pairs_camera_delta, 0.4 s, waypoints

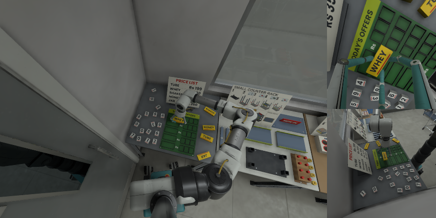R 123 98 1174, 0 47 88, -32 84 -44, 47, tips 0 -34 199, 24 15 198, -23 15 199. Base. Camera 1154, 0 -46 -89

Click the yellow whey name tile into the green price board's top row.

position x=-33 y=-37 z=+31 rotation rx=+0.4 ry=-1.9 rz=-3.9 grip=-1 thumb thumb_x=+0 thumb_y=+4 thumb_z=+0 index index_x=+1 index_y=+0 index_z=+0 middle middle_x=-2 middle_y=+0 middle_z=+0 | base forward=+0 left=+0 turn_left=+0.0
